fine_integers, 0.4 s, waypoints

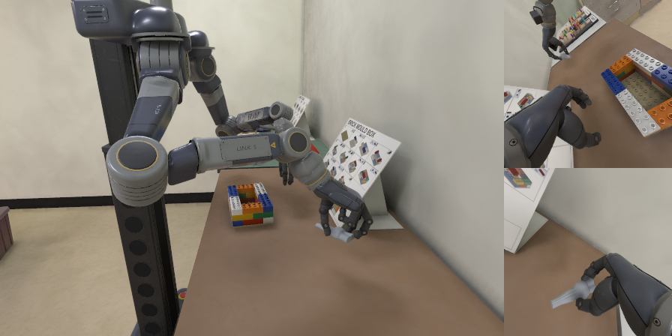R 480 -324 107, 4 -2 -100, 99 -14 4, 40, tips 15 14 124, 24 61 125, 6 77 125, -10 43 56, -22 42 50. L 380 36 105, -1 0 -100, -17 99 0, 59, tips 15 -10 124, 24 -83 125, 7 -84 125, -10 -41 65, -22 -39 59. Base. Camera 293 -917 465, -2 95 -32, 100 1 -3
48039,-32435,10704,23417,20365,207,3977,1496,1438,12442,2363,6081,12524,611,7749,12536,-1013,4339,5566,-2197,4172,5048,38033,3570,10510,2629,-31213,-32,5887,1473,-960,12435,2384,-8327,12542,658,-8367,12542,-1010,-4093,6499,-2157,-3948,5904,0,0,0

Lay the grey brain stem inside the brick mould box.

44923,-28061,10708,19931,23693,377,2440,1595,2992,12191,2263,5431,12374,621,6841,12332,-1019,4301,5569,-2131,4107,5096,40187,6013,10690,2633,-31274,-45,5891,1438,-1003,12428,2379,-8300,12537,663,-8387,12545,-1010,-3997,6569,-2128,-3950,5874,-3,2,0
